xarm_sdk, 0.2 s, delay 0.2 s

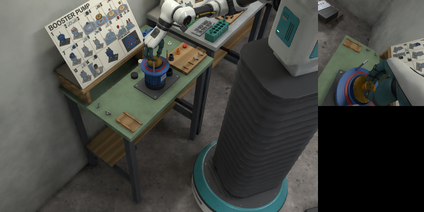R 418 -346 954, 0 0 -100, 94 35 0, 15, tips 14 31 124, 23 60 125, 5 62 125, -9 40 60, -21 40 54. Base. Camera 728 665 1898, -20 -60 -77, -95 31 0
arm.set_servo_cartesian([418.2, -346.0, 954.3, 180.0, -0.2, 110.5])
arm.set_gripper_position(130)
arm.move_thumb(13.7, 31.3, 124.2)
arm.move_index(23.2, 60.1, 124.7)
arm.move_middle(5.0, 61.9, 125.3)
arm.move_ring(-9.4, 40.1, 59.6)
arm.move_little(-20.6, 39.7, 54.3)
base.move(0.0, 0.0, 0.0)

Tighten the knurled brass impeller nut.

arm.set_servo_cartesian([418.8, -346.6, 955.3, 179.7, -0.1, 91.8])
arm.set_gripper_position(3)
arm.move_thumb(19.5, 65.6, 108.5)
arm.move_index(20.8, 45.5, 118.9)
arm.move_middle(5.4, 45.6, 117.2)
arm.move_ring(-10.4, 41.1, 57.6)
arm.move_little(-20.5, 39.7, 52.8)
base.move(0.0, 0.1, 0.0)
